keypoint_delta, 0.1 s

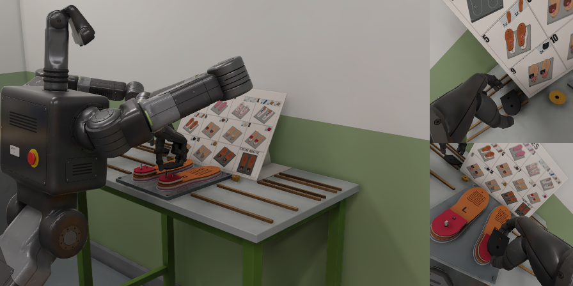R -142 495 1595, 0 100 0, 69 0 73, 58, tips 15 10 125, 24 83 126, 7 83 125, -10 43 56, -22 41 51. L -211 528 2010, 0 100 0, -73 0 -69, 72, tips 15 -3 125, 24 -91 126, 6 -90 125, -10 -40 66, -21 -39 60. Base. Camera 582, 0 26 97, 100 1 0

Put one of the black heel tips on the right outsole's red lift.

R494506501508499510488499488t501515499i499492500m500493499r500500500l501499501 L501500499t500500500i500500500m500500500l500500500 B500500500
